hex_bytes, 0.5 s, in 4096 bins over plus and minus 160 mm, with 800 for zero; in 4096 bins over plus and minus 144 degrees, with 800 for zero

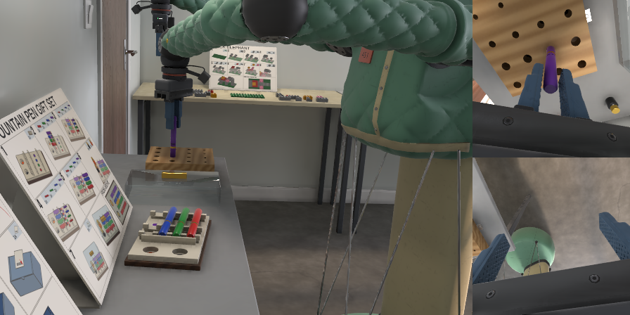R -249 116 1820, 0 100 0, -8 0 100, 110. L -154 280 1411, 0 100 0, -49 0 -87, 21. Camera 422, 1 25 97, 100 -5 0

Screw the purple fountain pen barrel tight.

7FC8007FE8008008000007FF7FA8117FF8014AECF6
